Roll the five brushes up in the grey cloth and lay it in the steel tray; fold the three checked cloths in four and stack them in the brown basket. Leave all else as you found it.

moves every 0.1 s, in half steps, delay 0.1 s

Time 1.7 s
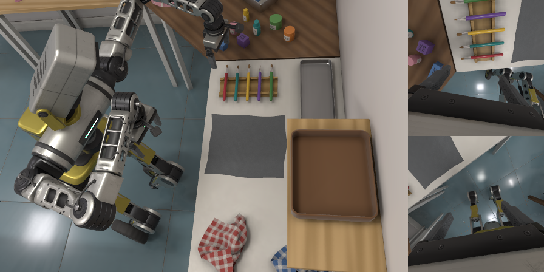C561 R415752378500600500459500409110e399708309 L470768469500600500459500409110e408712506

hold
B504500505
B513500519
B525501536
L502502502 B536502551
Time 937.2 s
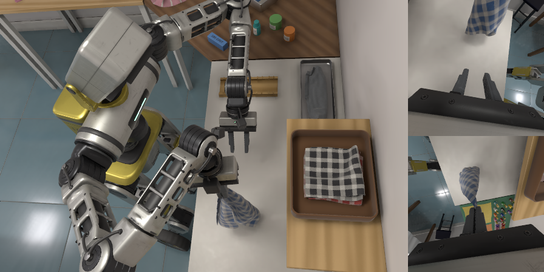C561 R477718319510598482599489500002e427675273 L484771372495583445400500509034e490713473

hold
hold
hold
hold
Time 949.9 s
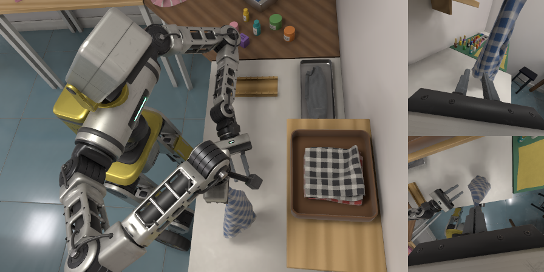C561 R478714322501599510491510401002e422671272 L486766345524530408403500475027e477748468

L500508482
L499510480
L499510480
L499508480
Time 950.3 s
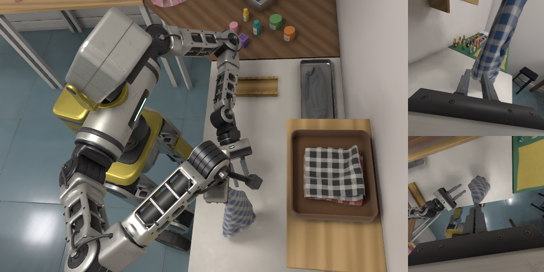C561 R478714322501599510491510401002e422671272 L486767341524530408403500475025e478750464

L500508482
L501508484
L503506485
L503504485
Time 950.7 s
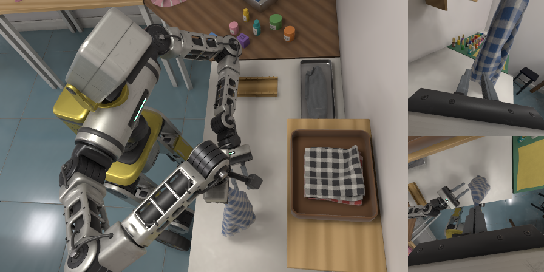C561 R478714322501599510491510401002e422671272 L486769337524530408403500475025e478752460

L504506486
L504506486
L504504486
L503502489
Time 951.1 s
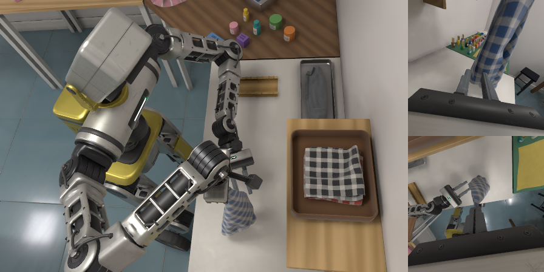C561 R478714322501599510491510401002e422671272 L487770334524531408403500475025e478753456

L501502493
L501502497
hold
hold
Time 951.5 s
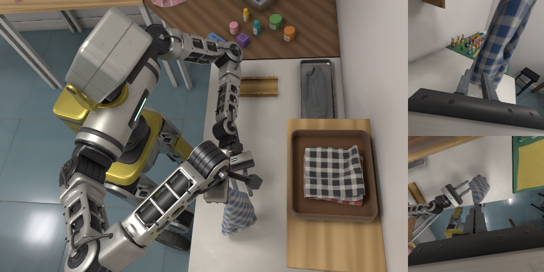C561 R478714322501599510491510401002e422671272 L487771333524530408403500475025e478754455

hold
hold
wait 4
L500500500500500500497
hold
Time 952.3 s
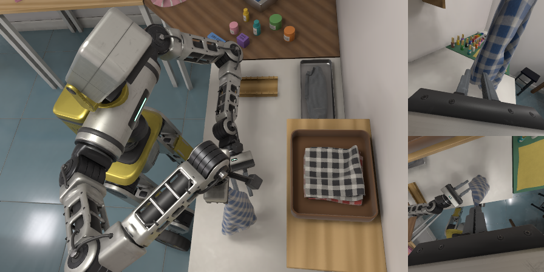C561 R478714322501599510491510401002e422671272 L487771333524531408403500475024e478754455

L502500499500500500497
L504500498
L504500498500500500497
L504502498
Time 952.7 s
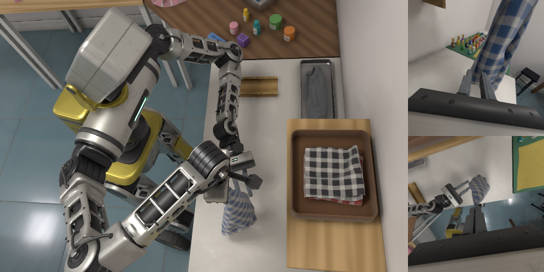C561 R478714322501599510491510401002e422671272 L488771332524531408403500475016e479754455

hold
L502500499
L502500499500500500497
hold
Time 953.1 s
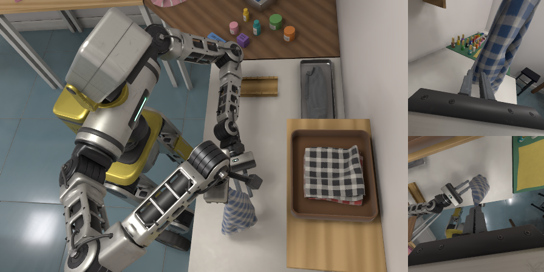C561 R478714322501599510491510401002e422671272 L488771332524531408403500475013e479753455

hold
L502500499
hold
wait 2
L500500500500500500493
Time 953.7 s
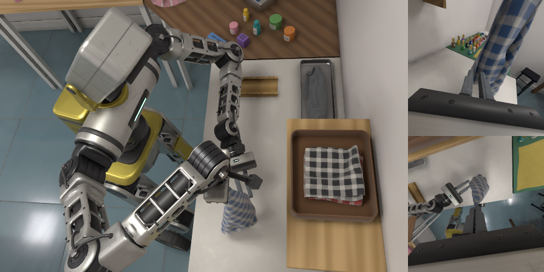C561 R478714322501599510491510401002e422671272 L489771332524531408403500475013e479753455

L500500500500500500493
L500500500500500500495
hold
hold
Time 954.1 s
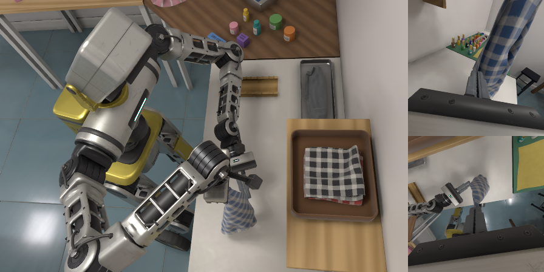C561 R478714322501599510491510401002e422671272 L489771332524531408403500475002e479753455

hold
hold
hold
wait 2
R500498500500498500500 L499498503502500499500
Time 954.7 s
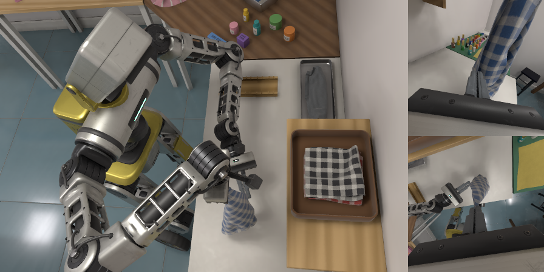C561 R478714322501599510491510401002e422671272 L489771332523531408403500475002e479753455

R499498498500494500500 L497494508504500500500
R495498496499490498500 L496488514505500502500
R494496494499488498500 L493482517508502503500
R492494493500484500500 L493476522511504503500
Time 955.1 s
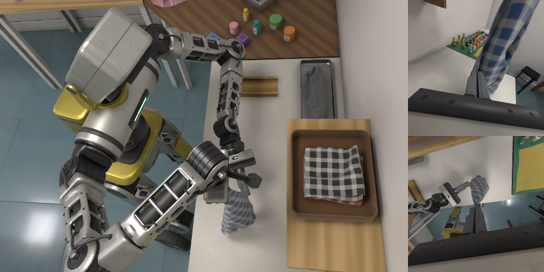C561 R477714322501600510497510401002e422671272 L488769334523534409403500475002e480751456

R492494493500482500500 L493474526513504502500
R492494493500480500500 L490474528514504504500
R489496492500478500500 L489474526514504504500
R489496492500478500500 L489476526515504503500
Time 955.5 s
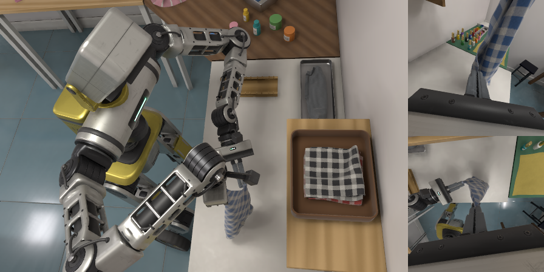C561 R475712320499599510513510401002e420672270 L486763341519544412402499479002e487740460

R490496494500478500500e492498497 L490480523515504503500
R491498496500478500500 L491480521515504503500
R491498496499478498500 L489480522515504503500
R490500494499478498500 L489482522516504505500
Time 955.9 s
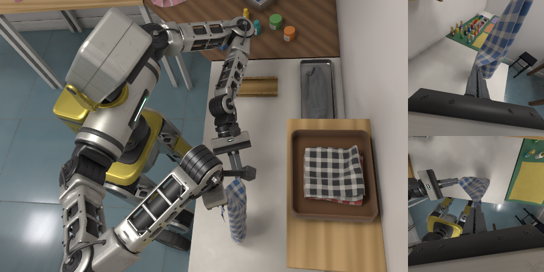C561 R473712319498600510527510404002e419672270 L484759345516553417402500481002e490733461

R490498494500478500500 L491482521515504503500
R491500496500478500500 L490480519515504503500e515456503
R489502497500480500500 L490482519515504503500
R489502497500480500500 L489484517515506503500
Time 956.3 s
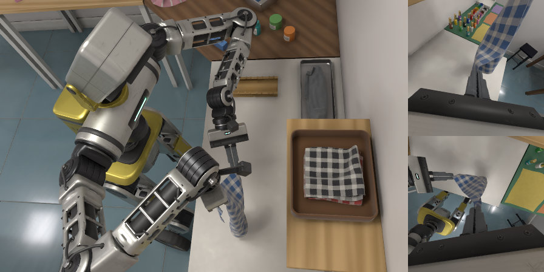C561 R471712318497600509542509410002e418673269 L482754350512563423401499484002e493724462

R489504497500478500500 L487486518515506503500
R489506497499478498500 L489484517515504503500
R489506497499478498500 L489484517515504503500
R490506498500478500500 L486486516515506503500
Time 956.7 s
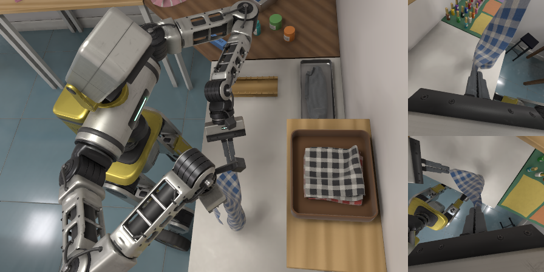C561 R469713317497600508556509418002e417675267 L479751354508571430401498487002e495717461

R490506498500478500500 L487486518514506501500
R490506498500478500500 L489486517514504501500
R489508497500478500500 L488486515515504503500
R490510498500478500500 L488488515515504503500
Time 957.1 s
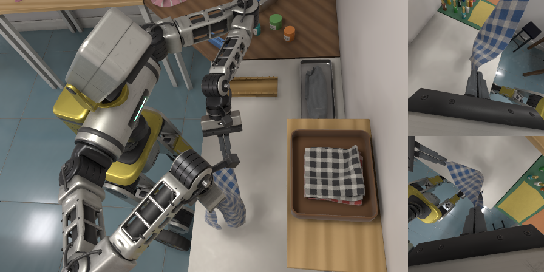C561 R467714316495600508569509428002e417677266 L476748358504579439400498491002e496712460

R490510498500480500500e494502497 L488488515515504503500
R488510499500480500500e491502496 L486488516514506501500
R488512499499478498500 L486490516514506501500
R489514501499478498500 L485490515514506501500
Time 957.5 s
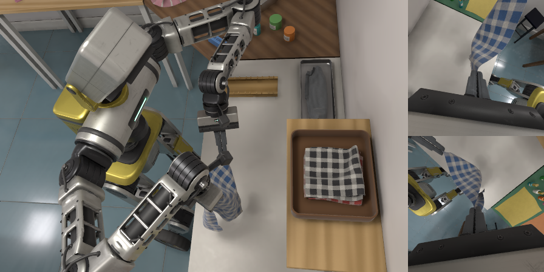C561 R464717316494600507580508440002e415678265 L473745361501585448400497494002e498707458

R489516501500478500500 L485490515516504501500
R489516501500478500500 L485492515517504502500
R488516502502478499500 L485490515515506503500
R488516502502478499500 L486490516514506501500
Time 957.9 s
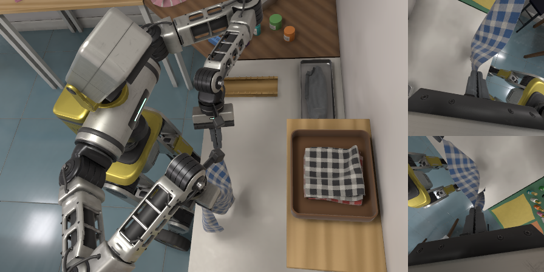C561 R462720316494600505589508454002e415680264 L470743364498591458400496497002e499703454

R488516499500478500500 L485490515516506501500
R488516499500480500500 L485490515516506501500e502474478
R488520502500482500500 L483490516516506501500
R487522505500482500500 L482492517519506501500
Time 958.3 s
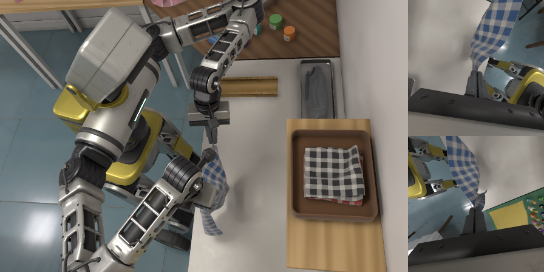C561 R459724316494600505595508469002e414682263 L467741368496595469400496501002e499698450

R485524506500484500500 L481492515519506501500
R484526504502486499500 L478490514519506501500
R482530505502486499500 L476490515521506500500
R483530507500486500500 L479490516521506500500
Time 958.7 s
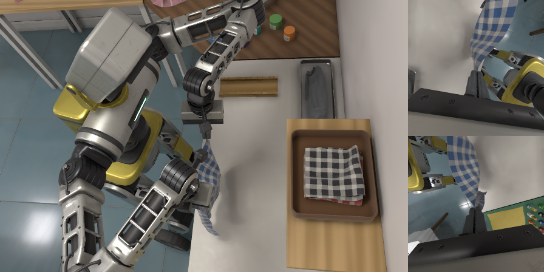C561 R456729318493600505598507480002e413685262 L462739371494598484400495504002e500694444

R485528506500488500500e494504497 L481492515518506500500
R487524505500490500500 L482494514516506501500
R490518503501492497500 L485494510513506500500
R492514502 L490496507509504500500
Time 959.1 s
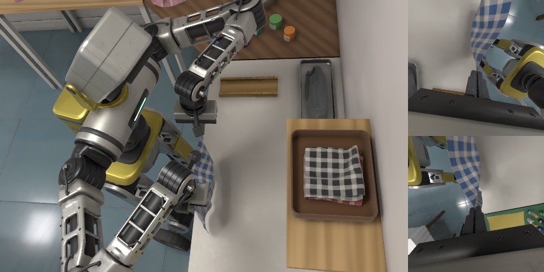C561 R453735319493600504599507489002e411687261 L458737374493600497401494508002e500690437

R496508502500498500500 L494498506504502500500
L496498502
R500500500500498500500
R500500500
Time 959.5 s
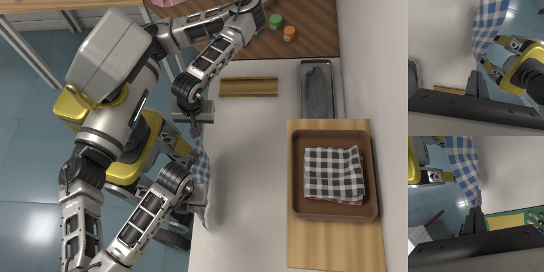C561 R452737319494600504599507490002e411688260 L457737375494600500401494509002e500688435

hold
hold
hold
hold
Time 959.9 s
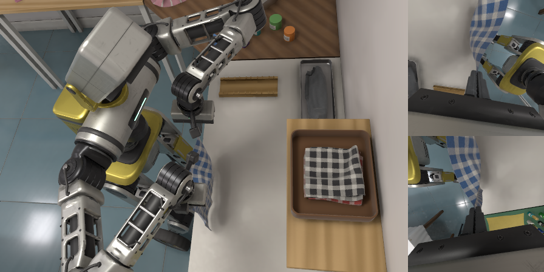C561 R452737319494600504599507491002e411688260 L457737375494600500401494509002e500688435

hold
hold
hold
hold
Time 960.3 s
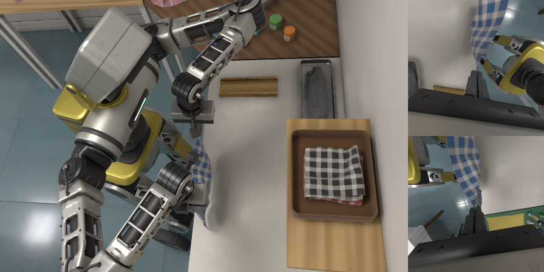C561 R452737319494600504599507491002e411688260 L457737375494600500401494509002e500688435

hold
hold
hold
hold
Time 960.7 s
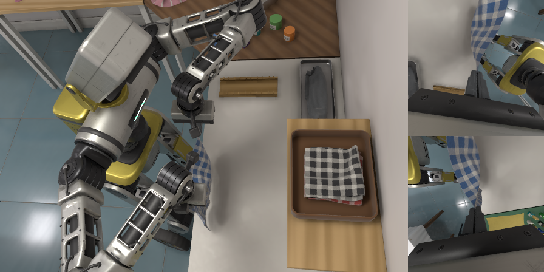C561 R452737319494600504599507491002e411688260 L457737375494600500401494509002e500688435

hold
hold
hold
hold
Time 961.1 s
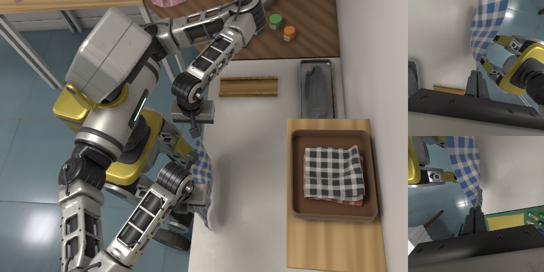C561 R452737319494600504599507491002e411688260 L457737375494600500401494509002e500688435

hold
hold
hold
hold
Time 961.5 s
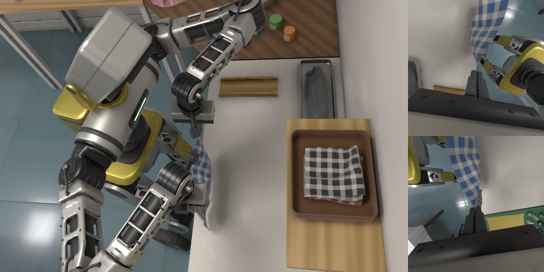C561 R452737319494600504599507491002e411688260 L457737375494600500401494509002e500688435

hold
hold
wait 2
R497500499 L499500503
R496500497 L497502504
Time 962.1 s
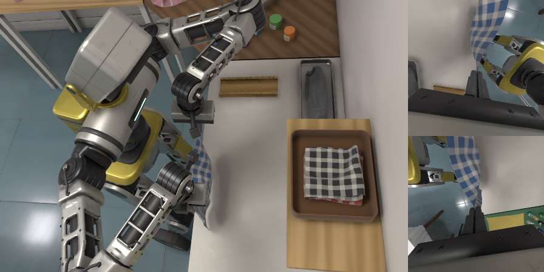C561 R452737319494600504599507491002e411688260 L457737375494600500401494509002e500688435

R495502498498500501500 L497502506
R494502497 L497502506
R494504497 L497504508499502503500
R494506497 L496506509
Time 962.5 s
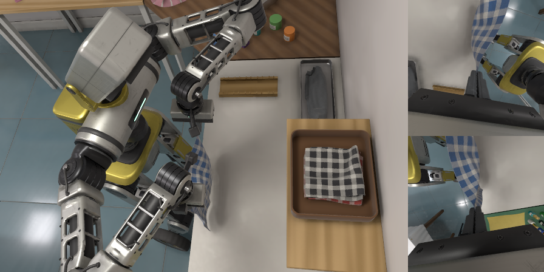C561 R451737318493600503599507490002e410688260 L456737376494600500401494509002e500688436

R495510498498500501500 L497510508
R499516498 L500516504499500498500
R504522498499498498500 L506522503
R512524496500498496500 L513524502499500498500
